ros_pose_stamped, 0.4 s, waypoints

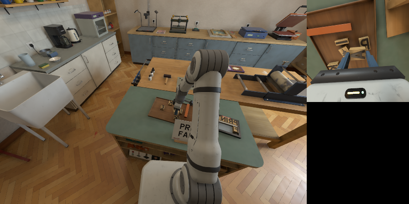R 566 -8 78, 0 0 -100, -94 35 0, 49. Base. Camera 4 155 769, 69 4 -73, 6 -100 0
pose: {position: {x: 0.5663, y: -0.0079, z: 0.0776}, orientation: {x: -0.570, y: 0.822, z: 0.000, w: 0.002}}
gripper: {position: 0.0491}
base: {forward: 0.0000, left: 0.0000, turn_left: 0.000}

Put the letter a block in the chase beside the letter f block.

pose: {position: {x: 0.5403, y: -0.1222, z: 0.0821}, orientation: {x: -0.570, y: 0.822, z: -0.001, w: 0.001}}
gripper: {position: 0.0411}
base: {forward: 0.0001, left: 0.0000, turn_left: 0.000}
